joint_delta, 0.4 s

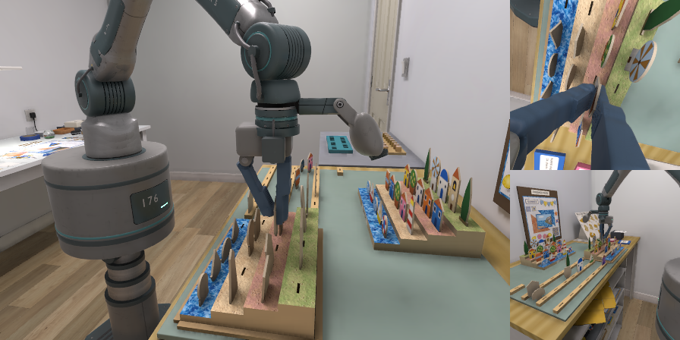R joints 17 43 86 0 52 56, 630 -179 114, 0 1 -100, 96 29 0, 2. Torso joints 170. Base. Camera 822 -616 335, -45 85 -29, 89 46 -3

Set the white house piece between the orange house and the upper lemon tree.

R500516510502470512498 B500500500
